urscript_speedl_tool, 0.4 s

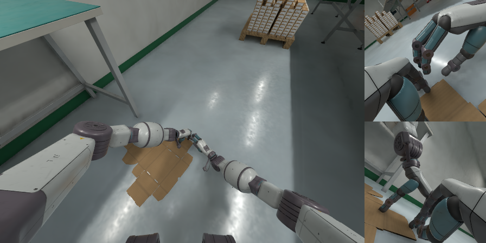R 93 892 432, -45 61 65, -35 -79 50, 37, tips 22 31 153, 30 84 155, 5 94 156. L 29 927 467, 6 100 6, -76 8 -65, 88, tips 18 18 150, 31 -79 157, 5 -103 157. Base. Head 0 55. Camera 949, 0 82 57, 100 0 0

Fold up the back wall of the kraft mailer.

speedl(in_tool([-0.010, -0.012, -0.014, -0.01, -0.50, 0.38]), a=5) # right
rq_move(184) # right
set_thumb([0.000, 0.000, 0.000]) # right
set_index([0.000, 0.000, 0.000]) # right
set_middle([0.001, -0.015, -0.003]) # right
speedl(in_tool([0.000, 0.000, 0.000, 0.01, 0.00, 0.00]), a=5) # left
rq_move(98) # left
set_thumb([0.000, 0.000, 0.000]) # left
set_index([0.000, 0.000, 0.000]) # left
set_middle([0.000, 0.000, 0.000]) # left
set_base([0.000, 0.000, 0.000])
set_head([0.00, 0.00])
